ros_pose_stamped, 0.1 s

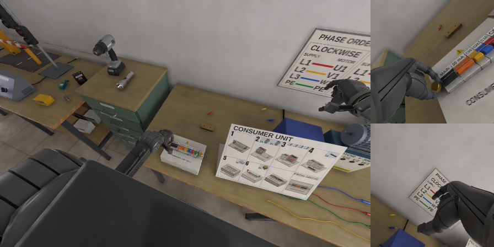R 584 -273 1192, 46 0 -89, 89 0 46, 42, tips 13 2 104, 13 77 105, 5 37 63, -8 34 56, -18 33 50. L 393 231 859, 0 0 -100, -100 -1 0, 3, tips 0 -27 105, 24 -47 105, 6 -38 58, -8 -34 53, -18 -34 47. Base. Head 22 55. Camera 120 28 1506, 53 21 -82, 37 -93 0
right_pose: {position: {x: 0.5840, y: -0.2730, z: 1.1923}, orientation: {x: 0.686, y: 0.687, z: 0.170, w: 0.168}}
right_gripper: {position: 0.0420}
right_thumb: {thumb_x: 0.0129, thumb_y: 0.0021, thumb_z: 0.1043}
right_index: {index_x: 0.0128, index_y: 0.0767, index_z: 0.1049}
right_middle: {middle_x: 0.0052, middle_y: 0.0368, middle_z: 0.0627}
right_ring: {ring_x: -0.0079, ring_y: 0.0335, ring_z: 0.0558}
right_little: {little_x: -0.0181, little_y: 0.0330, little_z: 0.0505}
left_pose: {position: {x: 0.3934, y: 0.2314, z: 0.8591}, orientation: {x: -0.711, y: 0.703, z: 0.001, w: 0.001}}
left_gripper: {position: 0.0026}
left_thumb: {thumb_x: 0.0004, thumb_y: -0.0272, thumb_z: 0.1048}
left_index: {index_x: 0.0240, index_y: -0.0471, index_z: 0.1053}
left_middle: {middle_x: 0.0057, middle_y: -0.0377, middle_z: 0.0581}
left_ring: {ring_x: -0.0080, ring_y: -0.0343, ring_z: 0.0525}
left_little: {little_x: -0.0183, little_y: -0.0339, little_z: 0.0472}
base: {forward: 0.0000, left: 0.0000, turn_left: 0.000}
head: {pan: 0.383, tilt: 0.960}

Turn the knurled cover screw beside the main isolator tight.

right_pose: {position: {x: 0.5838, y: -0.2736, z: 1.1924}, orientation: {x: 0.686, y: 0.687, z: 0.171, w: 0.168}}
right_gripper: {position: 0.0416}
right_thumb: {thumb_x: 0.0129, thumb_y: 0.0027, thumb_z: 0.1048}
right_middle: {middle_x: 0.0052, middle_y: 0.0368, middle_z: 0.0628}
right_ring: {ring_x: -0.0079, ring_y: 0.0335, ring_z: 0.0559}
right_little: {little_x: -0.0180, little_y: 0.0330, little_z: 0.0506}
left_pose: {position: {x: 0.3928, y: 0.2294, z: 0.8589}, orientation: {x: -0.710, y: 0.704, z: 0.001, w: 0.000}}
left_gripper: {position: 0.0109}
left_thumb: {thumb_x: 0.0054, thumb_y: -0.0212, thumb_z: 0.1048}
left_index: {index_x: 0.0200, index_y: -0.0551, index_z: 0.1053}
left_middle: {middle_x: 0.0057, middle_y: -0.0378, middle_z: 0.0574}
left_ring: {ring_x: -0.0080, ring_y: -0.0343, ring_z: 0.0526}
left_little: {little_x: -0.0182, little_y: -0.0339, little_z: 0.0473}
